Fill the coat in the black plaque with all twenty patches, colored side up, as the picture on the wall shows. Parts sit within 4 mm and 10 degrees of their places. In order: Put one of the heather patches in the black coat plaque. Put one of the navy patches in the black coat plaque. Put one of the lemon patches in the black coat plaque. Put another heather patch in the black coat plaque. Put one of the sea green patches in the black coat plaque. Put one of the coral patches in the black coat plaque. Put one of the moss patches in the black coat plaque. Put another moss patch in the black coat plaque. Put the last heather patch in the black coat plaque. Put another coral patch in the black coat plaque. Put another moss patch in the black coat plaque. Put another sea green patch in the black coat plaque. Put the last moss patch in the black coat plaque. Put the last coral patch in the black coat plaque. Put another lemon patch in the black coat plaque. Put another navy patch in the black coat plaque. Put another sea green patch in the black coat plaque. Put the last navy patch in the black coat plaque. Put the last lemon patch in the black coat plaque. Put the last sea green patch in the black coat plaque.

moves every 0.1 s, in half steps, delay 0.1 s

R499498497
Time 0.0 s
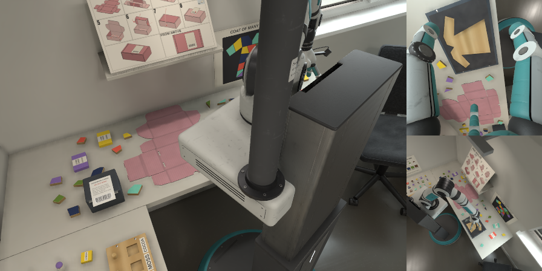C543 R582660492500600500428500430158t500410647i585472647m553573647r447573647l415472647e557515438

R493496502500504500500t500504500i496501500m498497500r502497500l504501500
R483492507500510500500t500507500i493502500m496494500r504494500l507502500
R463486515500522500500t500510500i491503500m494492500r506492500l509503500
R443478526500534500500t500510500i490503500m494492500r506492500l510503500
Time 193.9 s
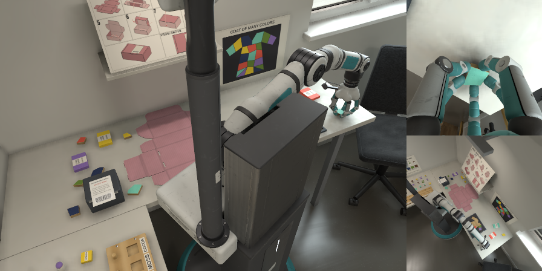C543 R647715515500600500598500522033t500477646i524492646m515521647r485520647l477492647e573619453

R498462499
R498480499
hold
hold
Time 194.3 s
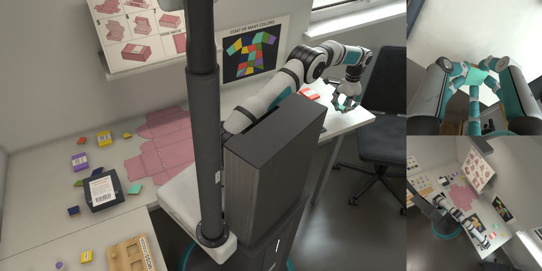C543 R647710515500600500598500522033t500477647i524492647m515521647r485520647l477492646e572617452

hold
R492498498500494500500
R484498497500486500500
R472498495500472500500
R461498491500460500500
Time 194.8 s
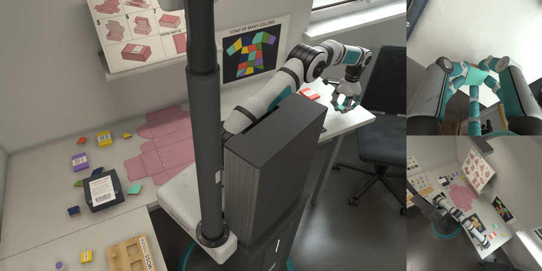C543 R645710514500600500596500529033t500477647i524492647m515521647r485520647l477492646e571613452

R451498490500450500500
R442498490500440500500
R439498488500436500500
R437498488500434500500i494503498l503503499
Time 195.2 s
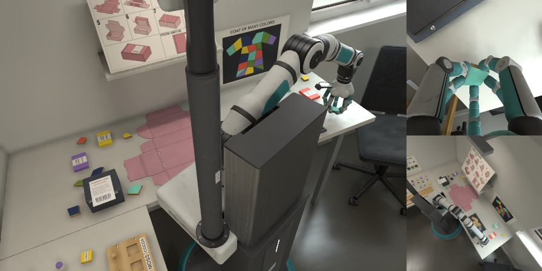C543 R634710512500600500577500564033t500477647i524492647m515521647r485520647l477492646e565603450

R437498488500434500500
R437498486500434500500
R437498488500434500500
R437498488499434502500
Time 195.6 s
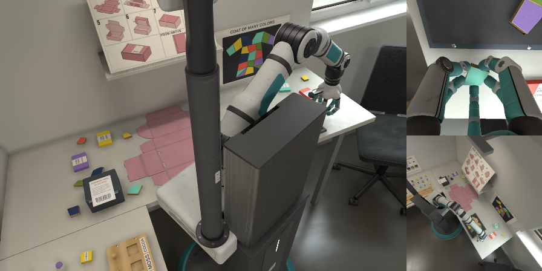C543 R621710510501600500537499593033t500477647i524492647m515521647r485520647l477492646e558594448

R439498488499434502500
R437498488500434500500
R437496488500434500500
R437496488500434500500
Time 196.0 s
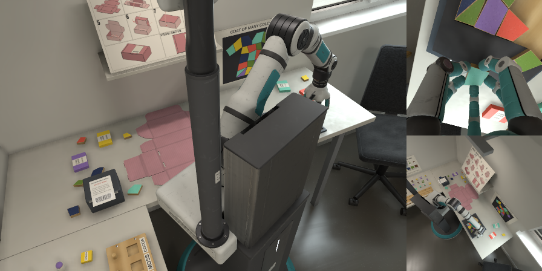C543 R608710507500600500488500599033t500477647i524492647m515521647r485520647l477492646e551587445

R439498488500434500500
R439500487500434500500
R437498488499434502500
R437498488499434502500
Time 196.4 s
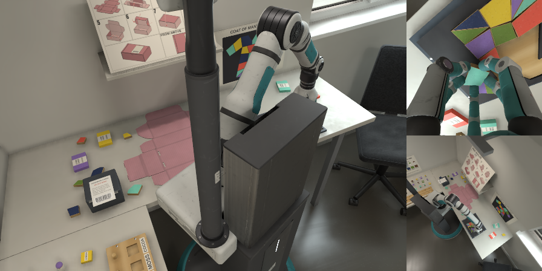C543 R595710505500600500442500582033t500477647i524492647m515521647r485520647l477492646e544581443

R439498488500434500500
R443498488500438500500
R449498490500446500500
R457500490500456500500
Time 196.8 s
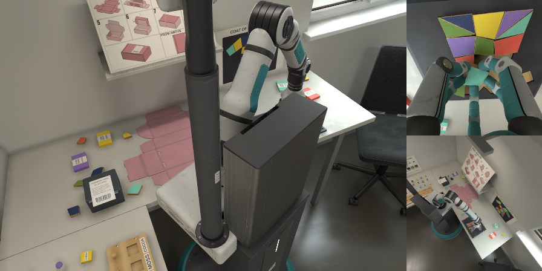C543 R582710502500600500411500546033t500477647i524492647m515521647r485520647l477492646e538577441

R471502493500470500500
R483506494500482500500
R492512498
R498516499500498500500
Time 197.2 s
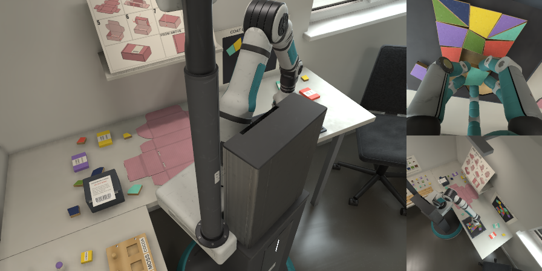C543 R576711501500600500404500527033t500477647i524492647m515521647r485520647l477492646e537577441

R500514500
R498508499t500503499i495502498m498496498r503497499l502502499
R498504499t500501500i498501500m499498500r501499500l501501500
Rt500499500i501500500m500501500r499500500l499500500
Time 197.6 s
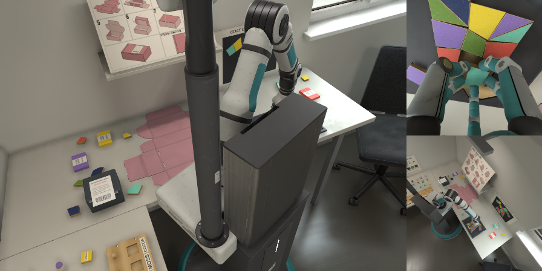C543 R576714501500600500404500527034t500477647i525492647m515521647r485521647l477492646e538578442

hold
Rt500499500m501501500r499501500l499500500
Rt500499500i501500500l499500500
Rt500497500i503499500m502502500r498503500l497499500
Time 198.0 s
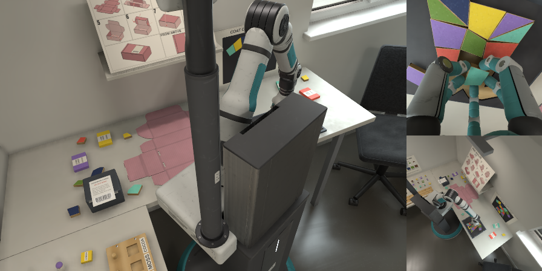C543 R576714501500600500404500527037t500476647i526492647m516523647r484522647l476492647e538578442

Rt500494499i505498499m503504499r497504499l495498499
Ri503499499m502503499r498503499l496499500
Rm501501499r500501499
Rt500499500
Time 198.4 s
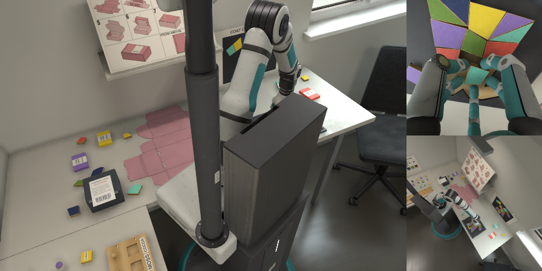C543 R576714501500600500404500527045t500470646i529491647m518525647r482525646l472491646e538578442

Rm500499500
Ri499500500
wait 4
R501498498
hold
hold
hold
R498496499498500493500
R496492499494500481500
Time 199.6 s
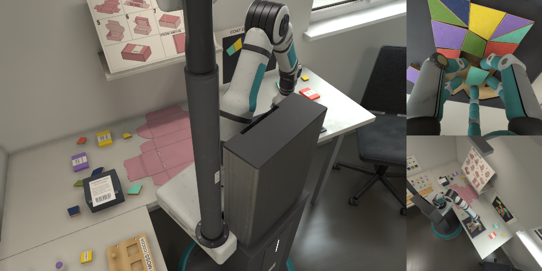C543 R577714501501600500404501527045t500470646i529491647m518524646r482525646l471491647e537578442

R496490499492500472500
R496492499492500468500
R499494497493500475500
R505496497498500487500
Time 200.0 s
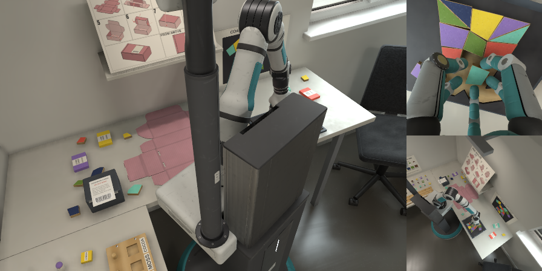C543 R577712501520598494406521526045t500470646i529491647m518524646r482525646l471491647e532576443

R510498495
R511498493
R511498493
R510500495
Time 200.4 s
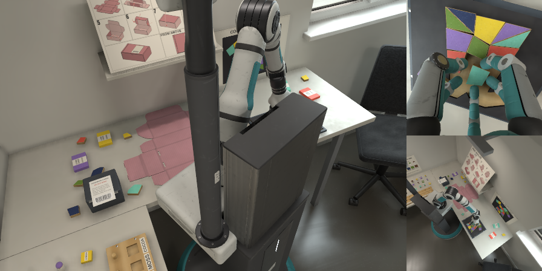C543 R579712500523597494407524526045t500470646i529491647m518524646r482525646l471491647e532576443

R510500495
R508498494
R508498494
R511498493
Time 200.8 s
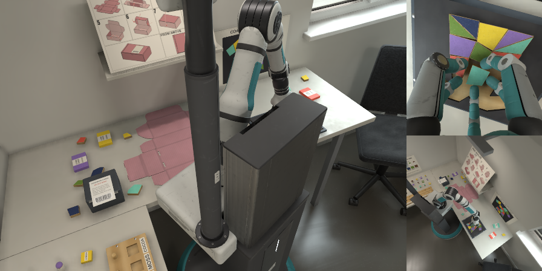C543 R581712499523597494407524526045t500470646i529491647m518524646r482525646l471491647e533577442

R511498493
R508498494
R506498496
R503500497
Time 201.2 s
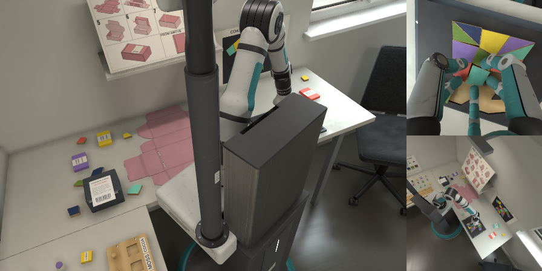C543 R583712498523597494407524526045t500470646i529491647m518524646r482525646l471491647e534577442

hold
R498498499
R494498500
R494498500
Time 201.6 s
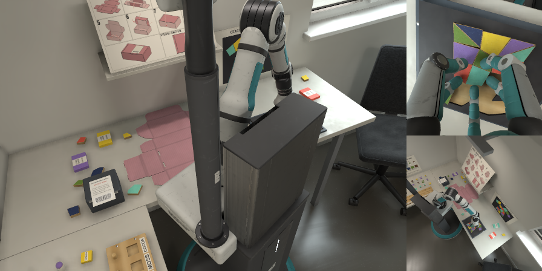C543 R583712498523597494407524526045t500470646i529491647m518524646r482525646l471491647e534577442

R496498501
hold
hold
hold
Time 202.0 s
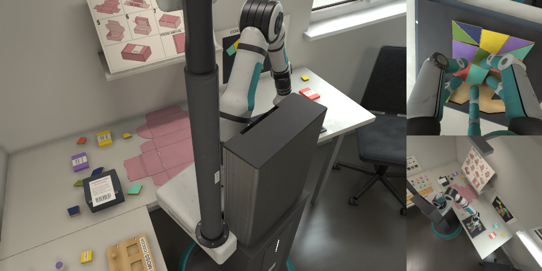C543 R583712498523597494407524526045t500470646i529491647m518524646r482525646l471491647e534577442

R499488497
R497478497t500501500i498500500m499499500l502501500
R487480494500502500500i499500500m499500500l501500500
R472486489502506501500t500503499i495502498m497496498r502496499l505502498
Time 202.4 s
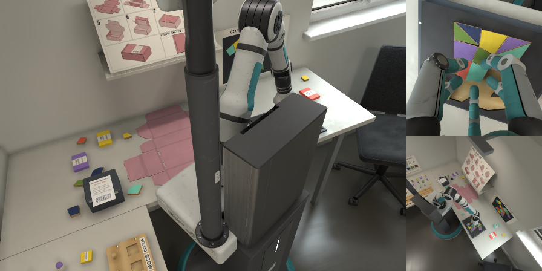C543 R582709498523597494407524527044t500470646i528491647m518524646r482525646l472491647e532575440

R445492480504514501500t500501500i499501500m499499500r500499500l501500500
R423496473506520502500m500500501
R398498465506526502500t500502499i497501499m499498499r502498499l503501499
R381498457508530502500t500500501i500500501m500500501r500500501l500500501
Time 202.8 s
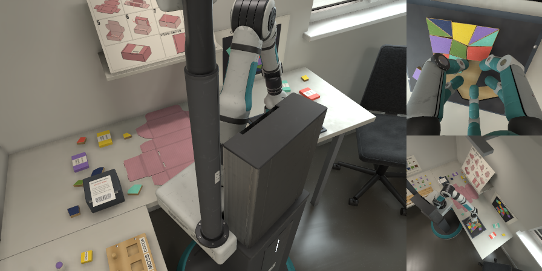C543 R566708492522597494411522541041t500472646i526492646m517523646r483523646l474491646e525571435

R374500455508532502500t500501500i499500500m499499500r501500500l501500500
R374500455508532502500t500502499i497501499m498497499r502498499l503501499
R374500455507532504500t500501500i500499500m500499500r500501500l501500500
R373498452507532504500i501500500r500499500l499500500
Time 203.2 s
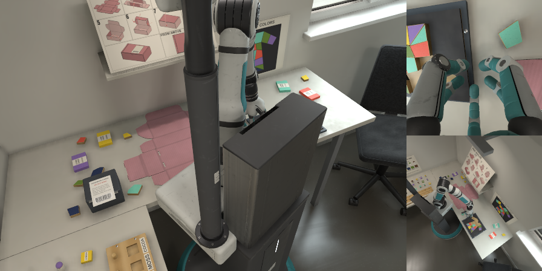C543 R539708483520598495423518561037t500474646i524492646m515521646r484522645l476492646e515566425

R372498454507532504500i502499501m501501501r500500501
R374500455507532504500
R374500455504534506500
R374500455504534506500
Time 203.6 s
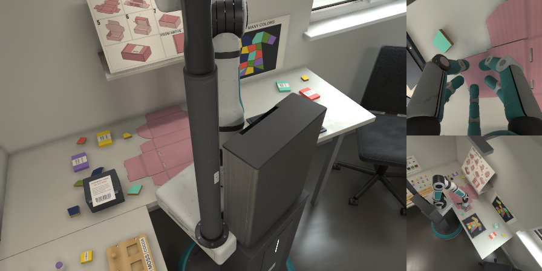C543 R511708473517598496440513579038t500473646i526492647m516522647r484522646l474492646e508564417

R374500455504532506500
R373500457504532506500
R373500457504532506500
R373500457504534506500
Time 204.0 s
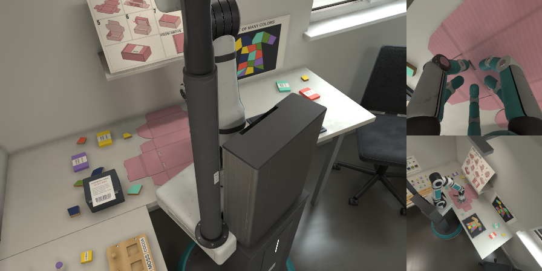C543 R484708463514599497461509592038t500473646i526491647m516522647r484522646l474492646e502563413

R374500455504534506500
R372498454504532506500
R371486456504532508500
R371472456504534508500
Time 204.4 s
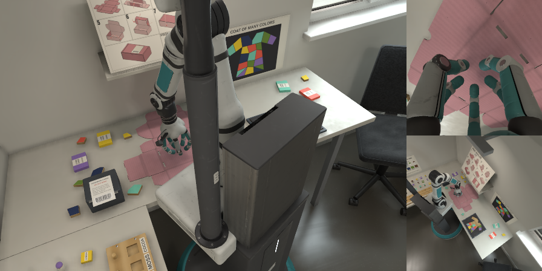C543 R457707453511599498484504599038t500473646i526491647m516522647r484522646l474492646e495564413

R373460457502534507500
R373452457502532507500
R371448456503532505500
R371450456503534505500
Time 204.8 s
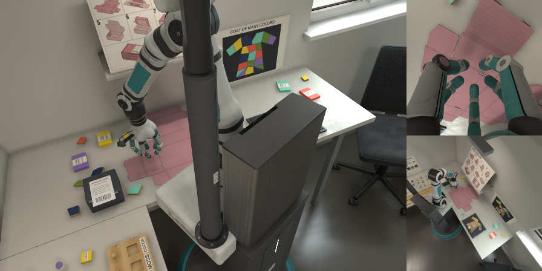C543 R429698444508600499508500600038t500473646i526491647m516522647r484522646l474492646e489565410

R373468457500534506500
R373488457500532506500
R373498457503532505500
R373498457503534505500
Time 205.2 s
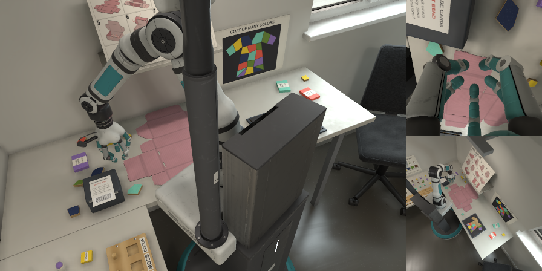C543 R402694434505600500533499595038t500473646i526491647m516522647r484522646l474492646e476569410

R373498457502534507500
R380502457500532506500
R395518462500528506500
R415534470501522504500
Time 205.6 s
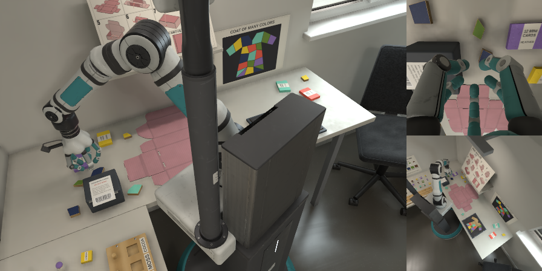C543 R376696425502600500554499584038t500473646i526491647m516522647r484522646l474492646e460578409

R441544481501514504500
R464548488501508504500
R485552495499504502500
R498550499499502502500
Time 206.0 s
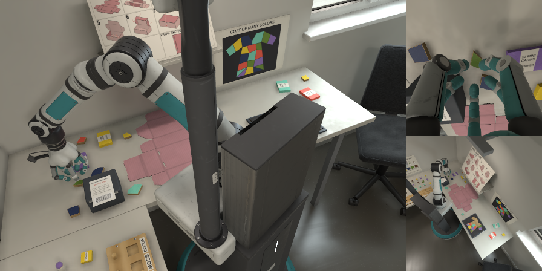C543 R367707421501600500560499580038t500473646i526491647m516522647r484522646l474492646e450586409

R504534501
R504514501
hold
hold
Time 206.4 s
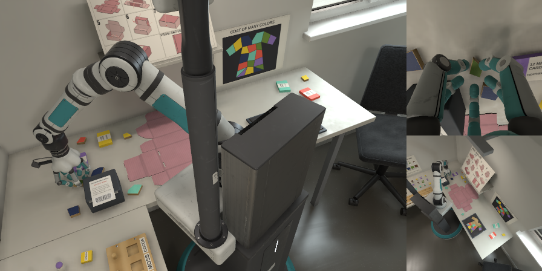C543 R367712422500600500560500580038t500473646i526491647m516522647r484522646l474492646e448588409

R502498501
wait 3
R504498501
R506498502
hold
hold
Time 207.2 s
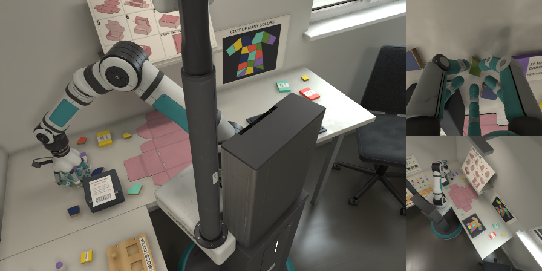C543 R367712422500600500560500580038t500473646i526491647m516522647r484522646l474492646e448587409

R503496499
hold
R503506499
R504522501
R504528501
R504524501
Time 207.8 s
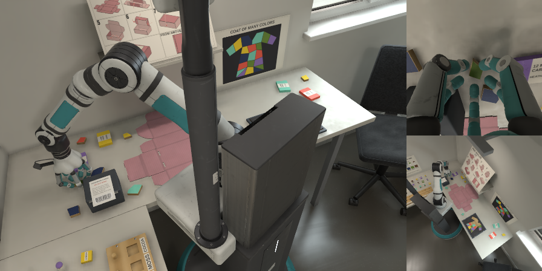C543 R367716422500600500560500580038t500473646i526491647m516522647r484522646l474492646e446589409

R503514499
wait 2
R502498501t500502500i498501500m499499500r501499500l501500500
Rt500505500i495502500m497496500r503496500l504501500
hold
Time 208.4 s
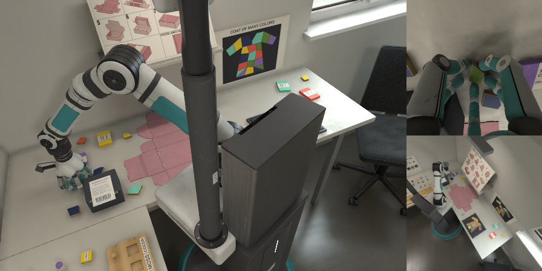C543 R367718422500600500560500580037t500474646i525492647m516521647r485522646l474492646e445590409

Rt500505500i495502500m497496500r503496500l504501500
Rt500505500i495502500m497496500r503496500l504501500
Rt500505500i497501500m497496500r500499500l504501500
Rt500499500i500500499m499499500l504502501
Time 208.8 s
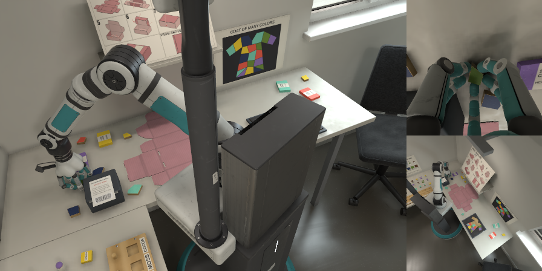C543 R367718422500600500560500580027t500479647i521494647m513517647r487518647l479493646e445590409

Rt500499499r500500499l504502500
Rm500500499l505502500
hold
Rt500504498i494502498m496494497r504496498l505502497
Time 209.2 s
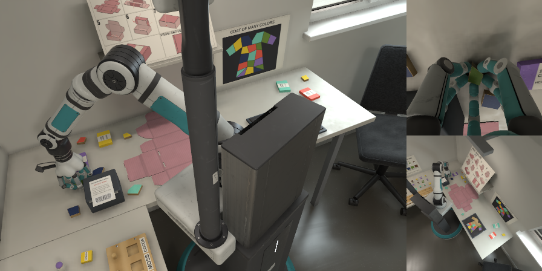C543 R367718422500600500560500580028t500478647i522493647m513517647r486518647l483494647e445590409

Rr504495498
R502496501t500504499
R502486501
R502474501
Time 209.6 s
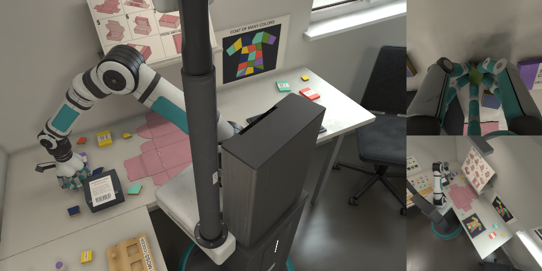C543 R367718422500600500560500580026t500480646i520494647m513516647r487517646l484494646e446590409

R504462499r503497498
R503458499
R502470501
R502488501
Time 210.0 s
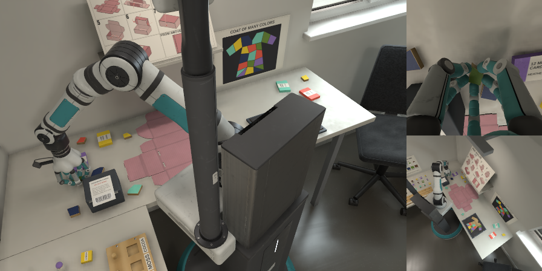C543 R367710422500600500560500580026t500480646i520494647m513516647r487517646l484494646e449587409

hold
hold
R503472499
R503448499
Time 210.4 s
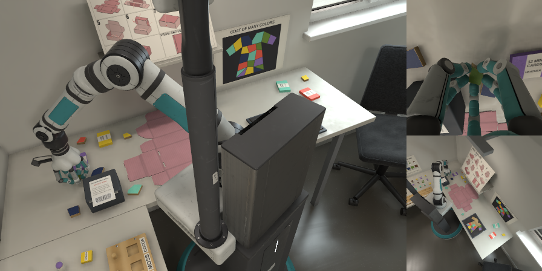C543 R367708422500600500560500580026t500480646i520494647m513516647r487517646l484494646e450586409

R502438501
R506442502
R515454505500496500500i494501497m495495497l503502498
R528466511500492500500
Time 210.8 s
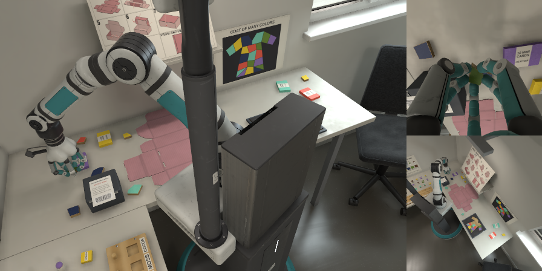C543 R369696422500600500560500580026t500480646i520494647m513517647r487517646l484494646e455581408

R552480521500484500500
R578492532500478500500
R602496542500472500500
R617498548501468498500
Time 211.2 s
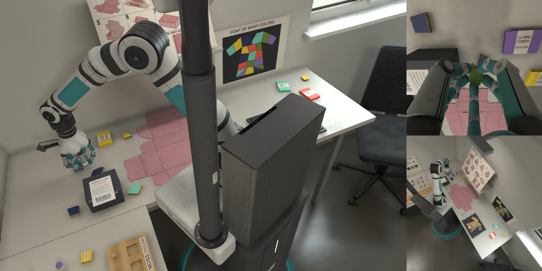C543 R384694429499600500546500589026t500480646i520494646m512517647r487517646l483494646e466574409

R622498550501466498500
R624502551500464500500
R624520551500464500500
R624538551501464498500
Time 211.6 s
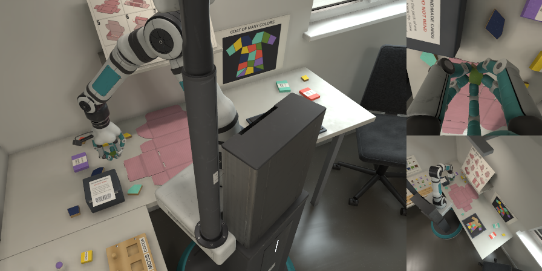C543 R410696440499600500522500598026t500480646i520494646m512517647r487517646l483494646e482567411

R624548551501464498500
R624548551501464498500
R626546552501466498500
R624540553503466499500
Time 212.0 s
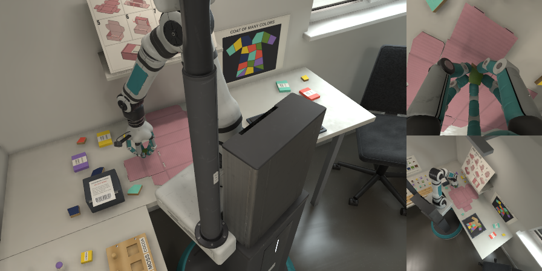C543 R437706451500600499496501600025t500480646i520494646m512517647r487517646l483494646e490565414

R624524551503464499500
R624508551501464498500
R626498553501464498500
R626498553501464498500
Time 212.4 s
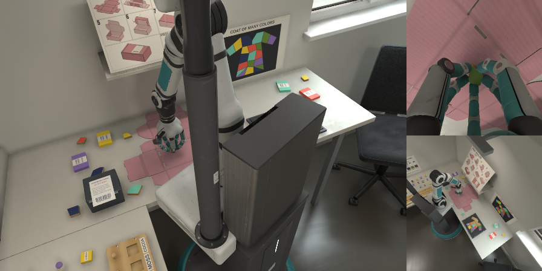C543 R463710462500600499469500595025t500480646i520494646m512517647r487517646l483494646e498564415

R624498553503464499500
R624498553503464499500
R623498555501464498500
R625498555501464498500
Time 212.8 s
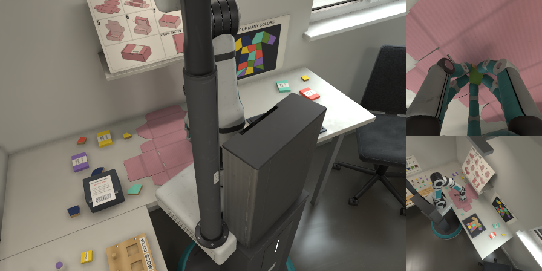C543 R490710473499600499445500584025t500480646i520494646m512517647r487517646l483494646e505564417

R625498555501464498500
R626498553501464496500
R625498555501466496500
R625498555501466498500
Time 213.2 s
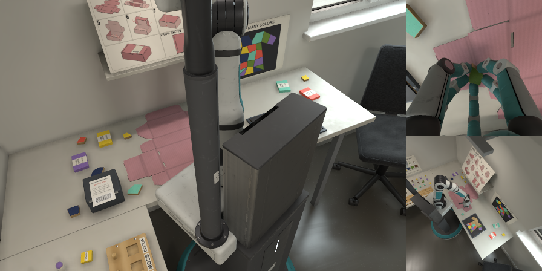C543 R516710484499600500425500566025t500480646i520494646m512517647r487517646l483494646e512565424

R625500555501464498500
R625500555501464498500
R625498555501464496500
R625498555501464496500
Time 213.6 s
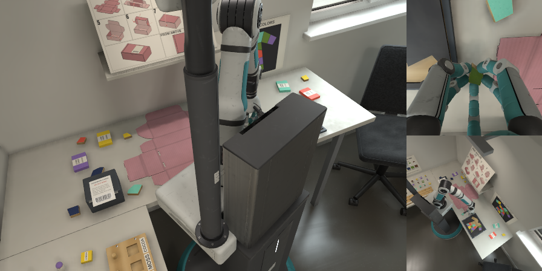C543 R543710495499600499410499544025t500480646i520494646m512517647r487517646l483494646e522569433

R623498555501464498500
R620498552501466498500
R605498545501470498500
R585498536501476498500
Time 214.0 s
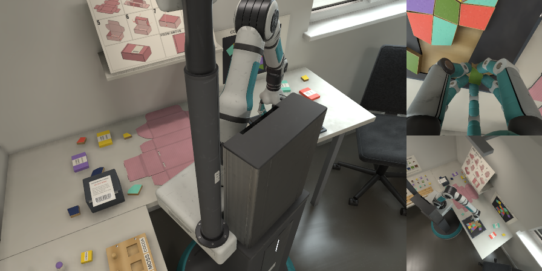C543 R568710506499600499402499521025t500480646i520494646m512517647r487517646l483494646e533576442

R556502527503484499500
R533506515503490499500
R515512505
R504514501501498498500
